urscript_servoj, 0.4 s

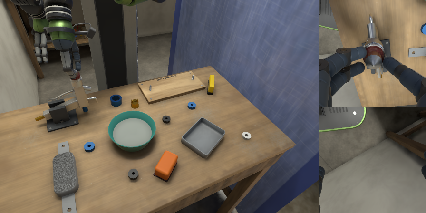R joints 0 -42 122 0 -110 0, 155 -221 106, 18 0 -98, 98 0 18, 126, tips 0 -75 146, 12 74 147, -12 74 147. L joints -48 -1 106 -33 -83 -125, 394 -45 191, -1 0 -100, 99 15 -1, 23, tips 0 22 145, 12 -17 146, -12 -18 146. Torso joints 816. Camera 923 180 563, -71 6 -70, 3 100 6
servoj([-0.0049, -0.7407, 2.1354, 0.0016, -1.9148, 0.0063]) # right
rq_move(0) # right
set_thumb([0.000, -0.075, 0.146]) # right
set_index([0.012, 0.074, 0.147]) # right
set_middle([-0.012, 0.074, 0.147]) # right
servoj([-0.8440, -0.0185, 1.8538, -0.5678, -1.4448, -2.1886]) # left
rq_move(209) # left
set_thumb([0.000, 0.022, 0.145]) # left
set_index([0.012, -0.017, 0.146]) # left
set_middle([-0.012, -0.018, 0.146]) # left
set_torso([0.816])

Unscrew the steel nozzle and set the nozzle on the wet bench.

servoj([-0.0041, -0.7408, 2.1354, 0.0010, -1.9145, 0.0054]) # right
servoj([-0.7369, -0.0949, 1.9333, -0.1475, -1.1576, -2.9211]) # left
rq_move(222) # left
set_thumb([0.000, 0.019, 0.144]) # left
set_index([0.012, -0.012, 0.146]) # left
set_middle([-0.012, -0.014, 0.147]) # left
